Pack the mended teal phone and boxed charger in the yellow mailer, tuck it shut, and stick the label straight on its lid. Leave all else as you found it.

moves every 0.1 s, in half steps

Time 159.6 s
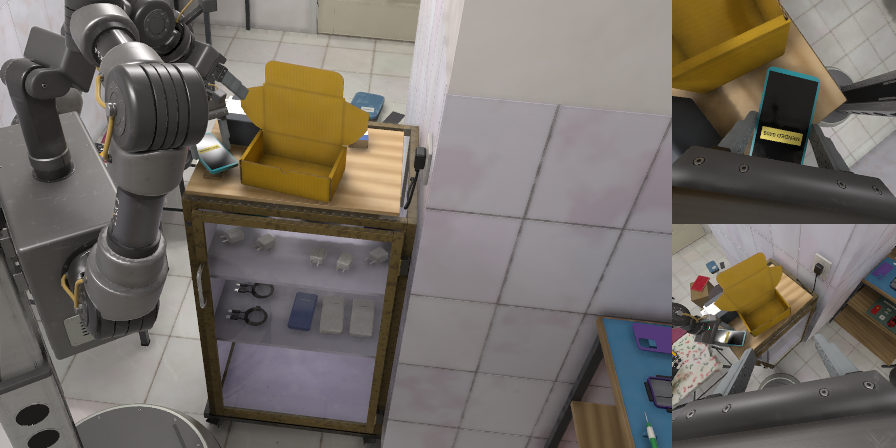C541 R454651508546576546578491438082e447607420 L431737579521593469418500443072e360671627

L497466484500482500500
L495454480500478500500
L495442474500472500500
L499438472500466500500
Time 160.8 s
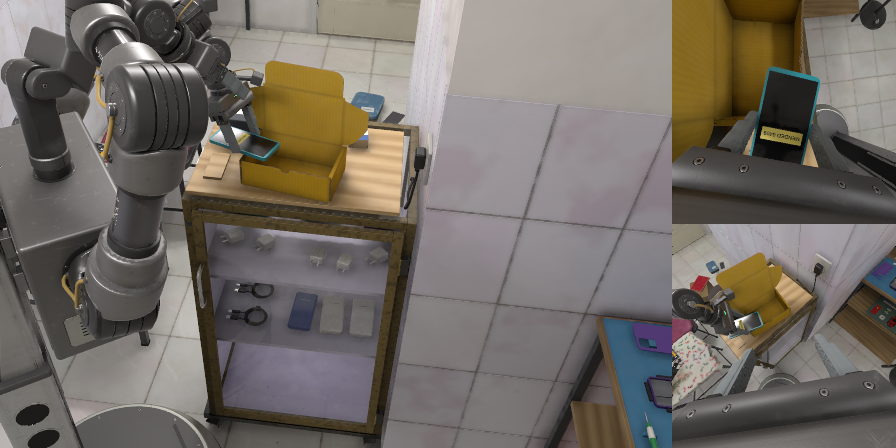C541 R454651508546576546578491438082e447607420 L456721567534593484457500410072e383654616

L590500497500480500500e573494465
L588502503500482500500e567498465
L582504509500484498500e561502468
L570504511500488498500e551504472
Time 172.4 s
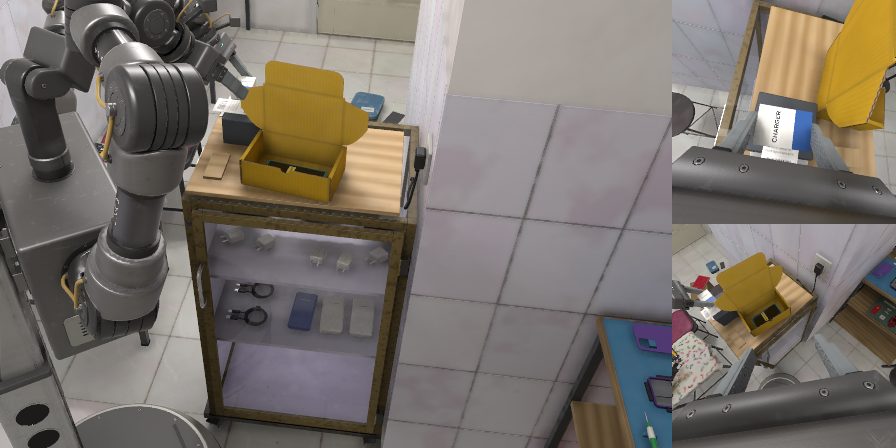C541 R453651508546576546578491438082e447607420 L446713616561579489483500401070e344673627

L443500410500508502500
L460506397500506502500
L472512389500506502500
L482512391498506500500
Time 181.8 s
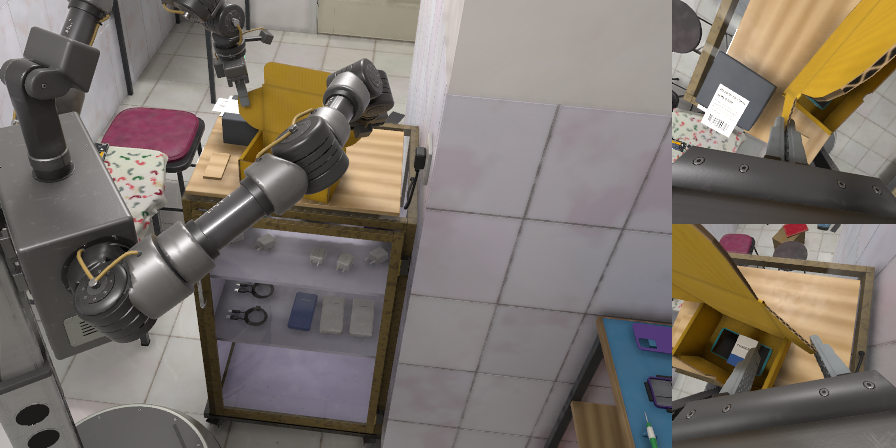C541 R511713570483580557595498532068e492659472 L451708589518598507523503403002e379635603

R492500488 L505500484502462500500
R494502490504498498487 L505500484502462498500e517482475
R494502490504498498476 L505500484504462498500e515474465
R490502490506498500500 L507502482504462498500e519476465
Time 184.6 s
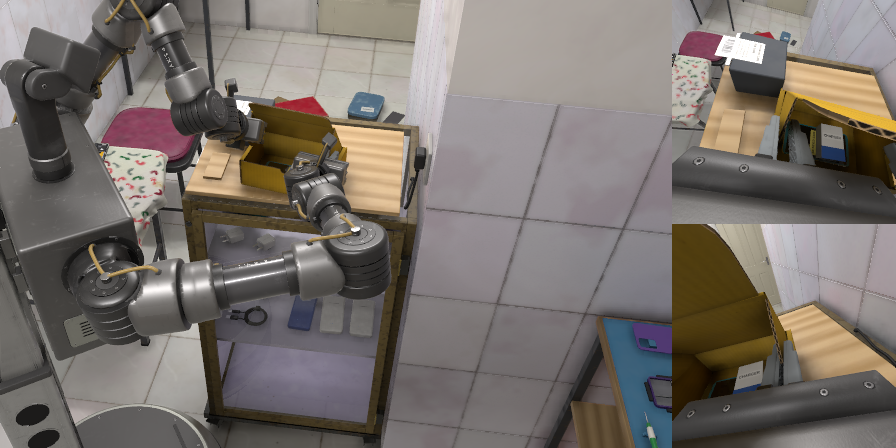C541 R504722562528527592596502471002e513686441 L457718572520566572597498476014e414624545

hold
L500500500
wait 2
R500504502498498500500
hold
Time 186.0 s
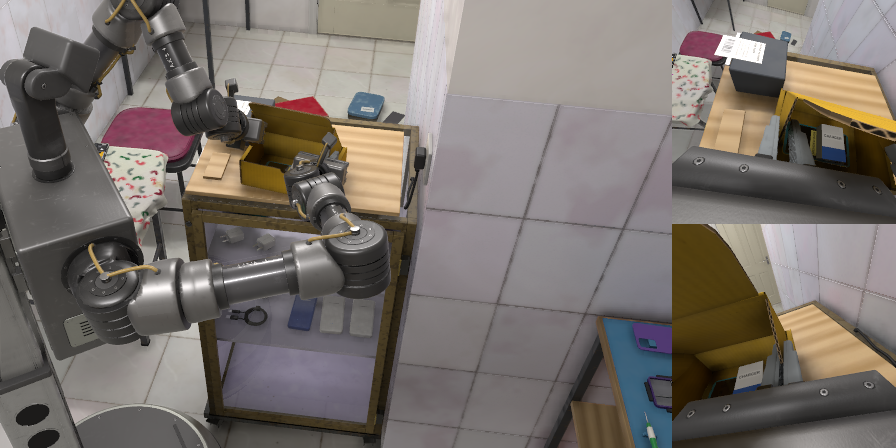C541 R504722562527527592596502471002e512686441 L457719572519566572597498476014e414625545

hold
L496488488
L489472474
L480452461500504500500
L470442461500510502500
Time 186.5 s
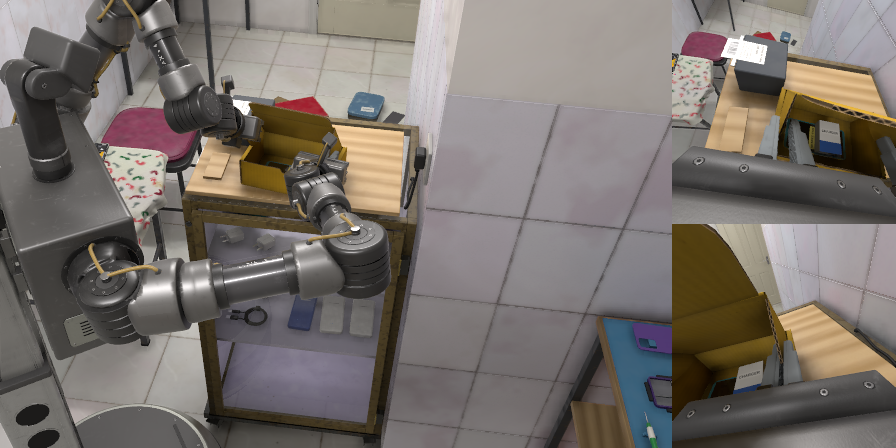C541 R504722562527527592596502471002e513686441 L455714568520566572597498475014e410621542

L459438486500522504500
L454440514500532508504
R498504502 L469440533500538508500
L491438538500540508507e403472576
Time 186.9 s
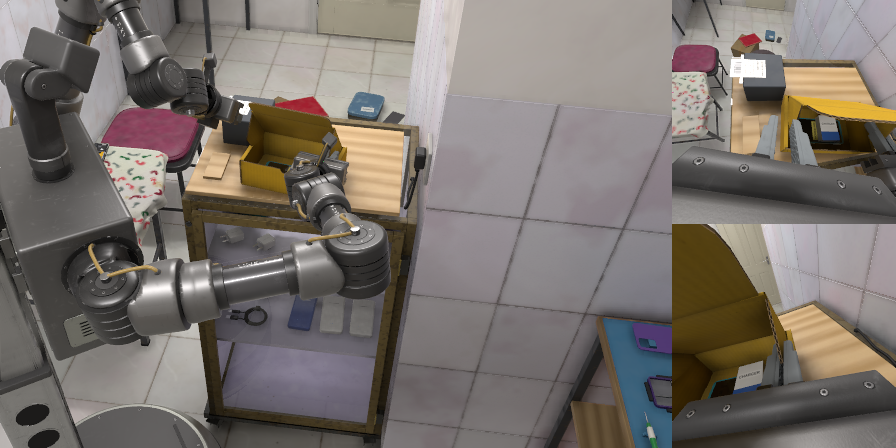C541 R504722562527527592596502471002e513686441 L447701568531567567590502457018e392612549

L514436540500540508500e413484579
L525436535502540508506
L535452525502540508500
L543468514500542508509e473520573
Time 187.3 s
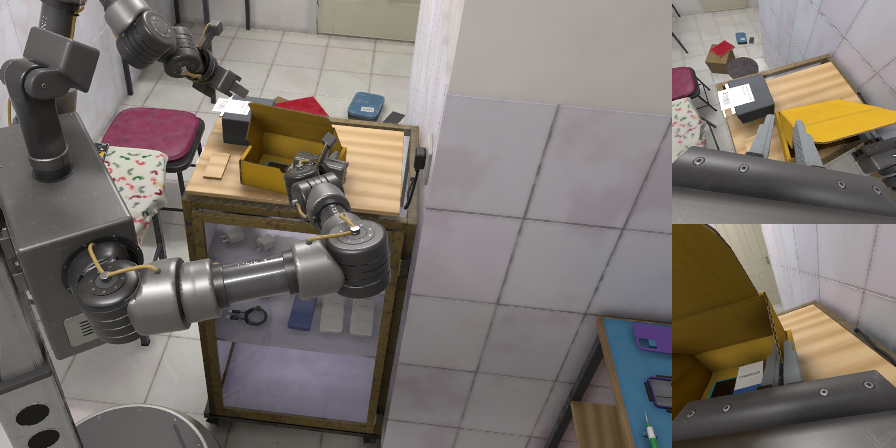C541 R504722562527527592596502471002e513686441 L451689575545569557574507433027e377610565

L552484502500542508500e495526568
L558496494500540508508e508528558
L560500488502540508500e522534559
L558500488502540508509e522538561
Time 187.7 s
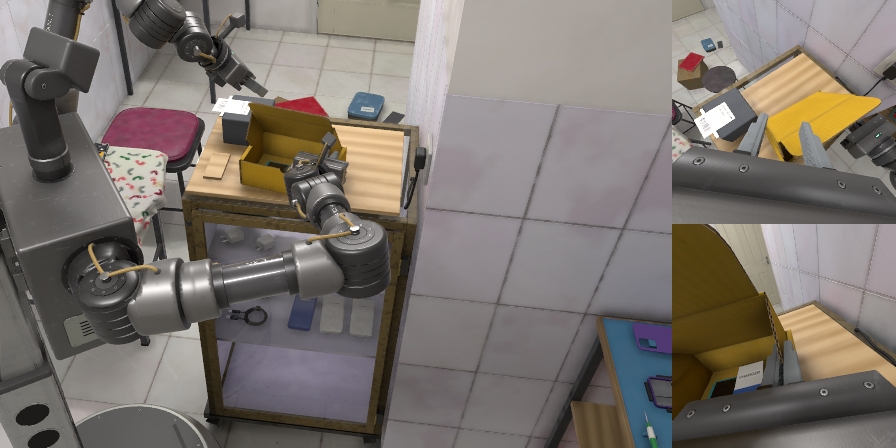C541 R504722562527527592596502471002e512686441 L462687574555572543552511415044e378616578

L552504488500542508500e516534553
L546508488500542508509
L535512485500540506500
L527516483500540506507
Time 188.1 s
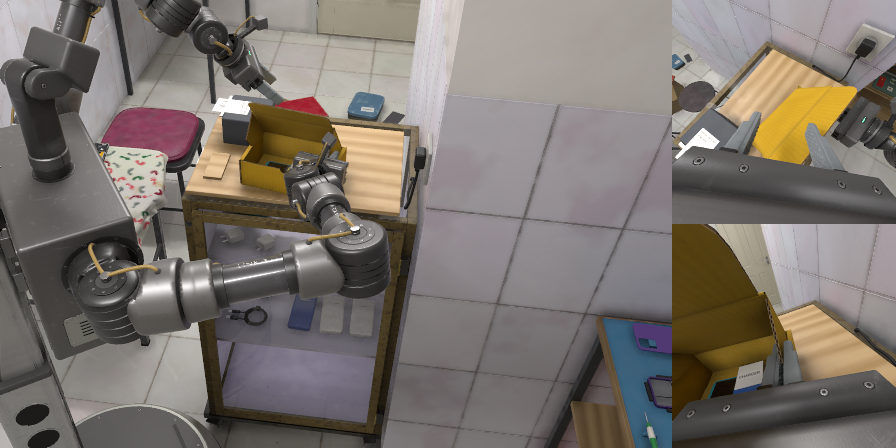C541 R504722562527527592596502471002e512686441 L472689571560575527525514404062e381622587

L519520481500542508500
L515524483500542508505
L513528483500540508500
L511532486498540508509
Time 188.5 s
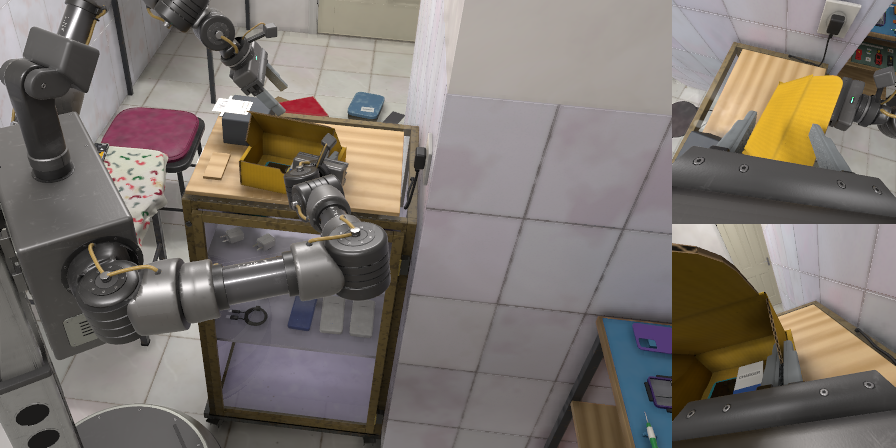C541 R503722562527526593596502471002e513687441 L475692568562578511500514401074e381629595

L510542492492536510500
L508550496484530511506e506546544
L504556506478520511500e506550546
L502554512474512509500e504552544
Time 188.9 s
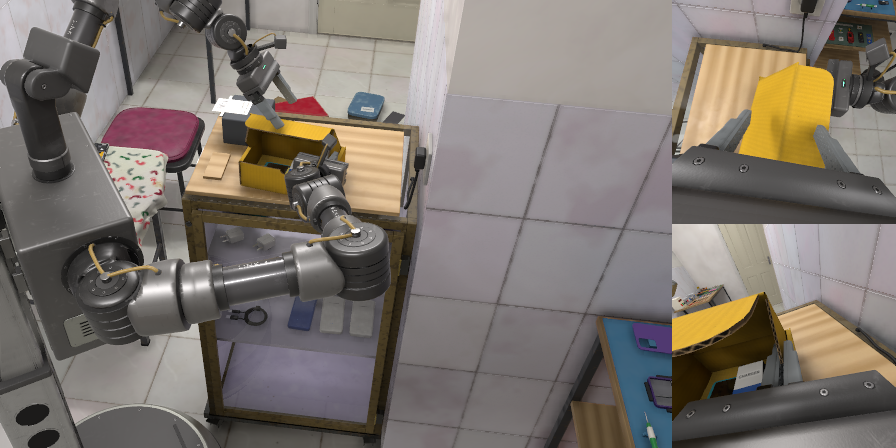C541 R503722562526527593596502472002e513687441 L477701567557581489475504403088e382638604

L503552518472504509500
L503550518474502509490
L503542514480500507500
L502534510486498507500
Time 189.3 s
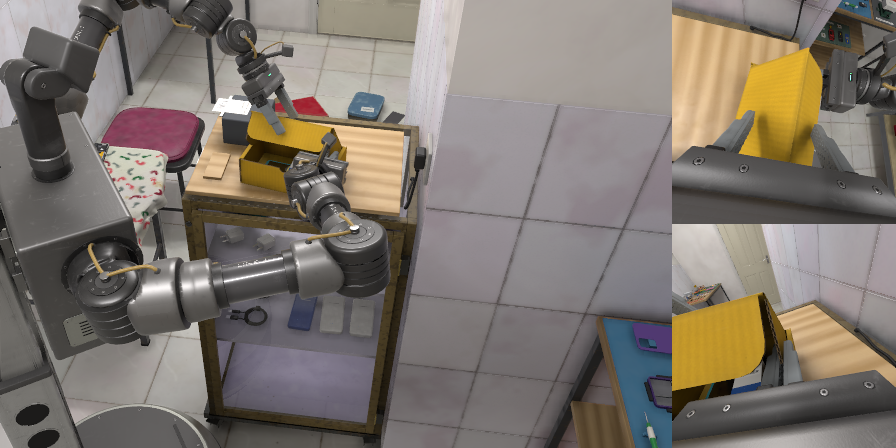C541 R504722563527528592596501471002e512686441 L478709570552581472473485405078e382648612

L500520504
L500512502
hold
L500506502502500500479
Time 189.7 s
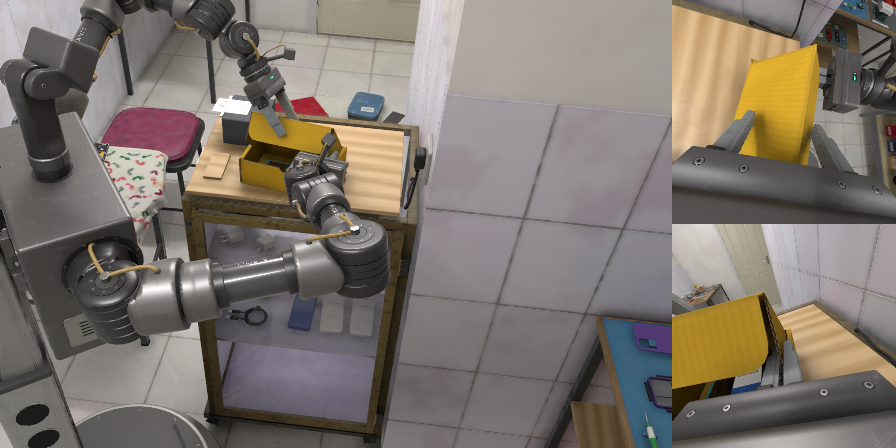C541 R504722563527527592596501471002e512687441 L478711570551580470473481405079e383650613

hold
hold
L498506500
hold
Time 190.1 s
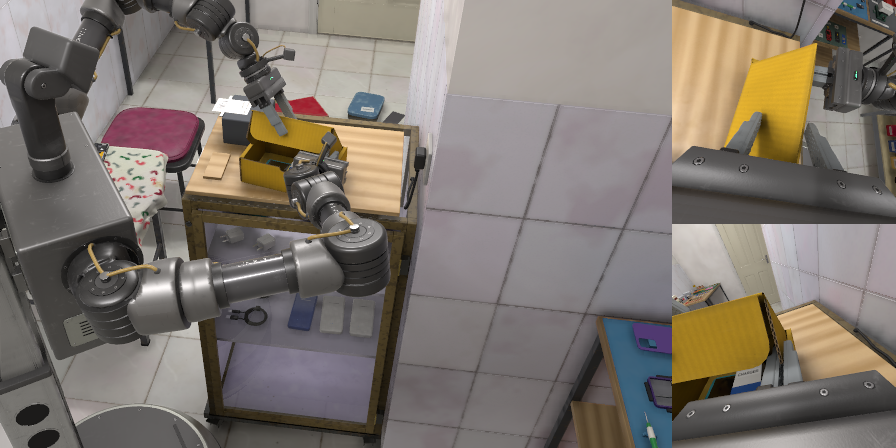C541 R504722563528528592596501471003e512686441 L478711570552580470473482405060e382650613

L498504498500498502500
hold
hold
hold
R500502498500498502512 L498504502500504502497
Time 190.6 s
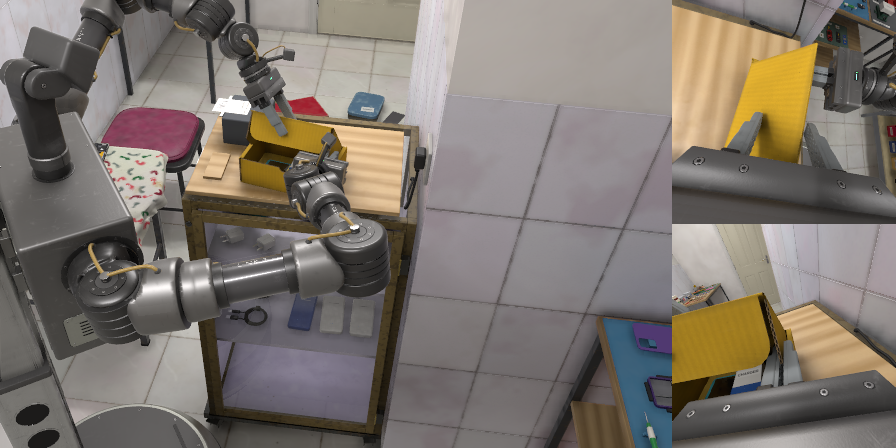C541 R504722563528528592596501471002e512686441 L478711570552580470473482405059e382650613

R498502496 L496504502500506504500
R493500480 L494504502
R489498464
R486498447
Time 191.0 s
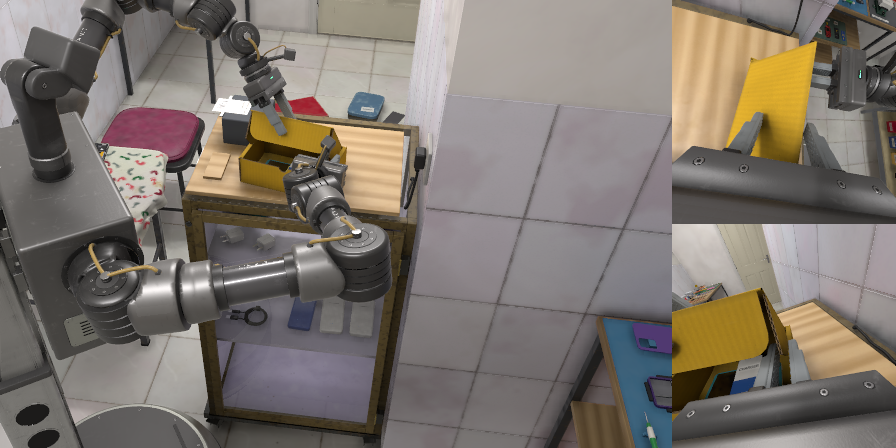C541 R503723559527528592596502472014e513686438 L477711570550581469471482406058e382650613

R486498439
R504498442 L496508496508500500500
R526500453 L496514492516500497500
R545502464 L496518490522500495500
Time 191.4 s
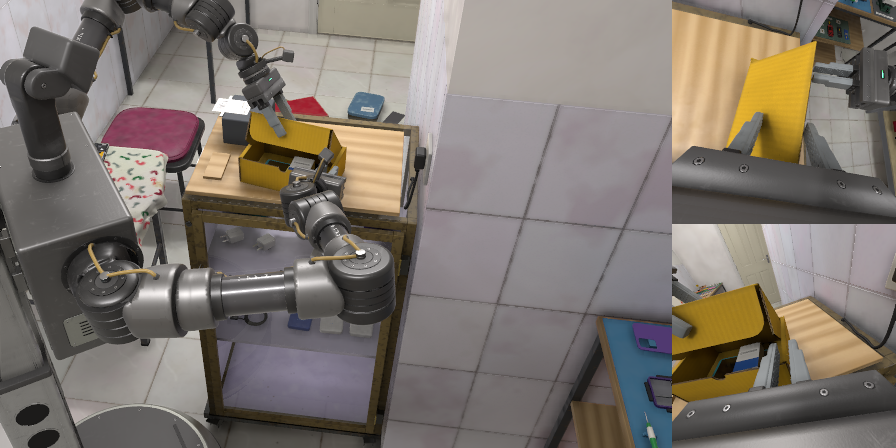C541 R502722549527528592596502472014e514687427 L477712570551581471470485406058e383649612

R553500470e500502452 L496518490522500495500
R537500483 L496514494516500497500
L496510498508500500500
R502502502 L498506500
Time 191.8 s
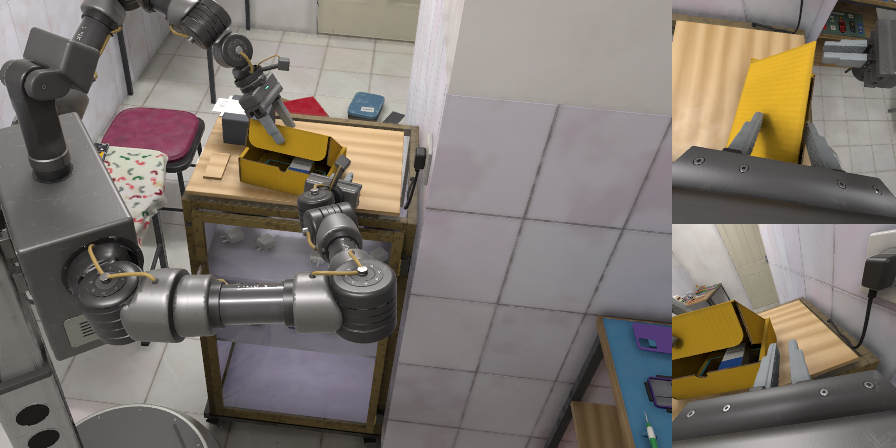C541 R510722543527528592596502472014e514688420 L477714568554582482470498405057e384646610

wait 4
R500500500
hold
R500500502
hold
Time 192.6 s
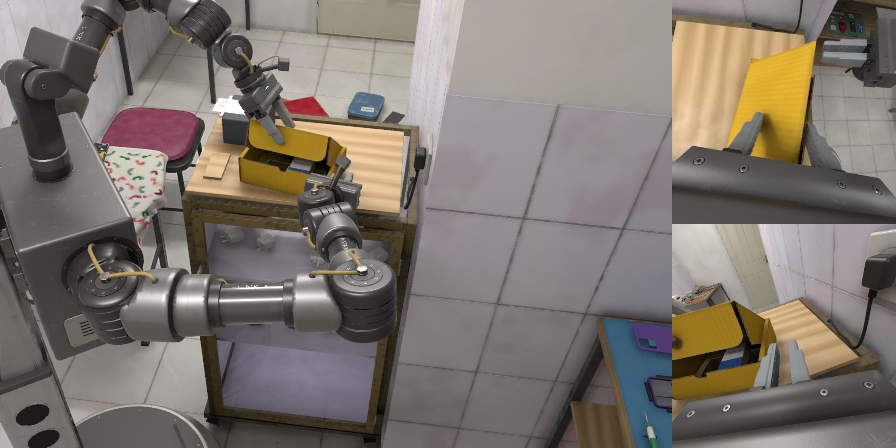C541 R510722544527528592596502472014e514688420 L477714568554582482470499405057e385646610

hold
hold
L496510500508500498497
L492516496518500495500
L492522492526500493500
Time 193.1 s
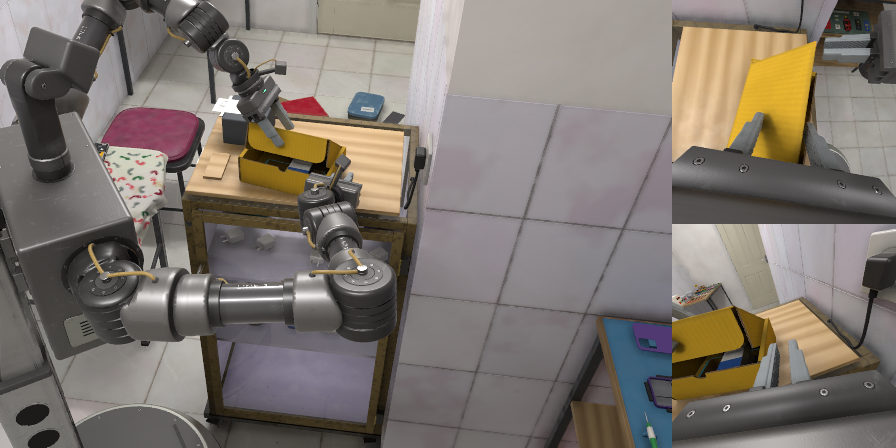C541 R510722544527528592596502472014e514688420 L476716568556582488470507405056e385645609

L494524490528500493500
L494526490528500493500
L494526492528500493500e535474461
L496524494526500495500
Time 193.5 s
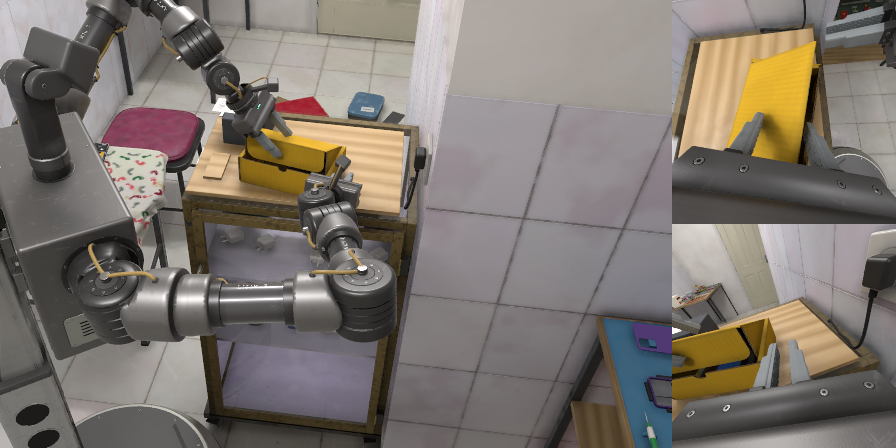C541 R510722544527528592596502472014e514688420 L475720566561579504471527408056e391641603

L496520494520500497503
L496514492502500502500
L494508488486500505517
R500500502 L491504484476500507500
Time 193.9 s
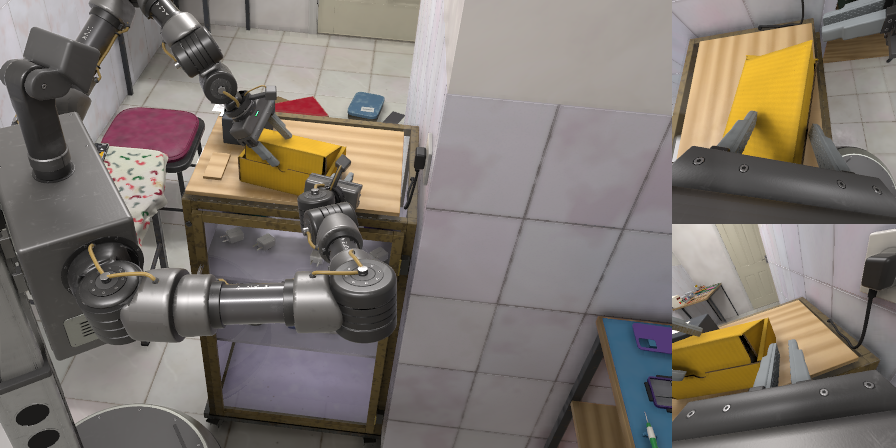C541 R510722544527528592596502472014e514688420 L475722564561579503471527408074e393640601

R500500502 L491500480474500509517
L491504474472500511500
L493506474472498509517
L495510480474500509500
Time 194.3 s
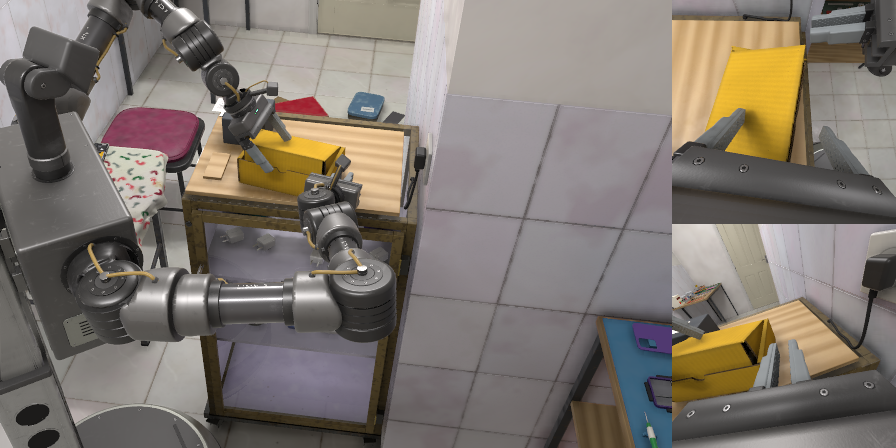C541 R510722544527528592596502472014e514688420 L473722559556582489470508405105e391644605

L498514492478500507500
L498516496486500505500
L500520496
L500520498
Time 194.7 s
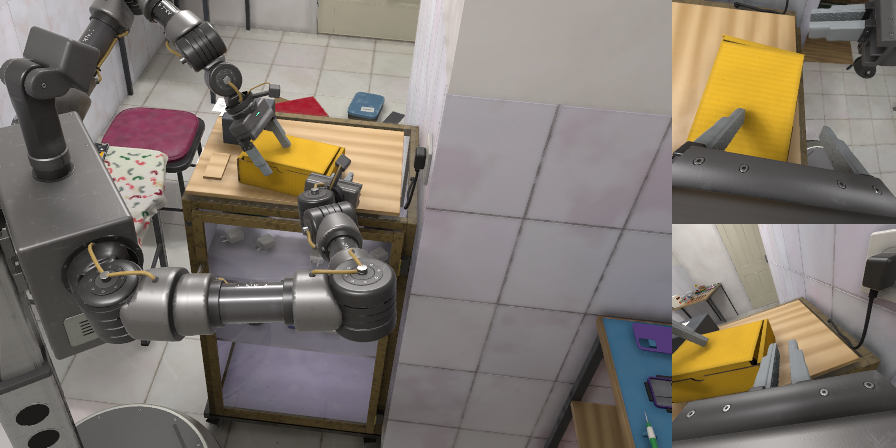C541 R510722544527528592596502472014e514688420 L473725558554582483470501405105e390648608

L500518498
L500514500
L500514500
hold
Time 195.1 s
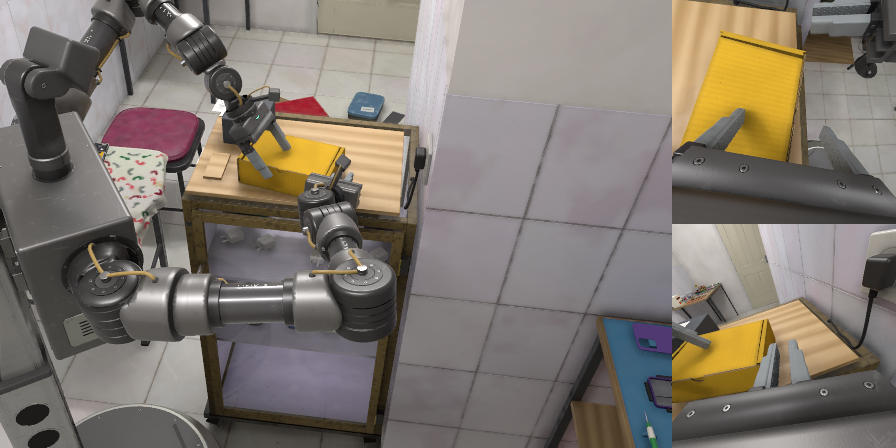C541 R510722544527528592596502472014e514688420 L473727558555582484470501405104e391649609

hold
hold
L498492500496500502495
L494472502496500502484
L488444508492496502500e462472497
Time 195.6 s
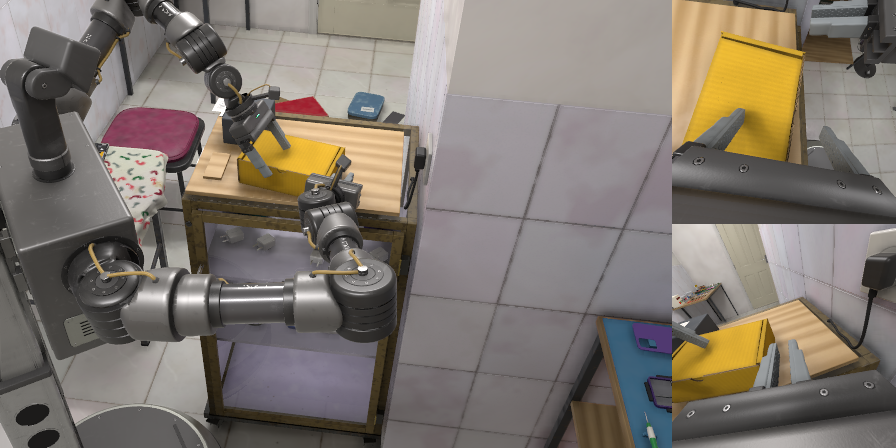C541 R511723544527528592596502472014e514688420 L472725559554582483470500405099e390648609

L477430517490490502484
L467444527482482505500
L461472536476478505495
L462494542474476505500
